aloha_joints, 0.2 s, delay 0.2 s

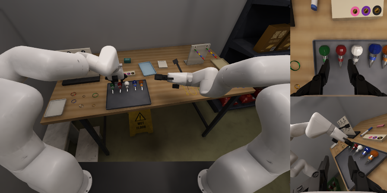R joints 20 6 -18 129 98 82 -99, 535 -84 182, 18 98 -3, 79 -16 -59, 47. L joints 17 10 0 114 -11 41 33, 611 183 82, 29 4 -96, 15 -99 0, 45. Camera -24 0 644, 66 0 -75, -1 -100 0
[0.303, 0.179, -0.008, 1.983, -0.190, 0.718, 0.571, 0.50, 0.346, 0.112, -0.318, 2.254, 1.718, 1.427, -1.734, 0.53]

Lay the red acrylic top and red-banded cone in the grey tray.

[0.229, 0.135, -0.038, 1.831, -0.118, 0.900, 0.401, 0.50, 0.346, 0.112, -0.318, 2.254, 1.718, 1.426, -1.734, 0.53]
